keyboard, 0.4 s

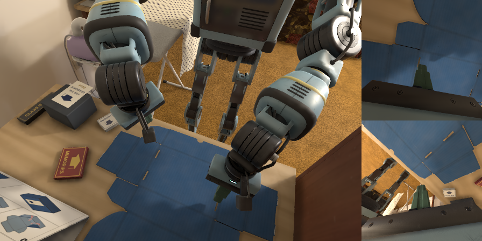R -72 422 344, 9 92 38, -78 30 -55, 0. L 122 522 169, -18 97 -17, -92 -10 38, 0. Base. Camera 565, 3 78 63, 100 -4 0

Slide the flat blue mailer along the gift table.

R> d13 f57 s63 k22 q16 j1
